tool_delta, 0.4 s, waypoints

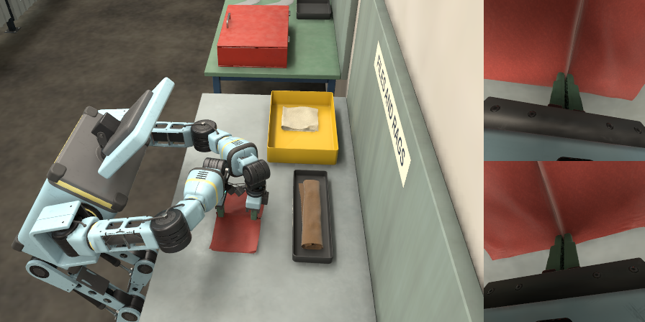R -105 1248 1165, 4 100 -1, -17 0 -98, 2. L 12 1249 1149, -4 100 1, 17 0 99, 2. Base. Camera 1276, -2 65 76, 100 3 0

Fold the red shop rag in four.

R500500489500500500498 L500500491500500500499 B500500500
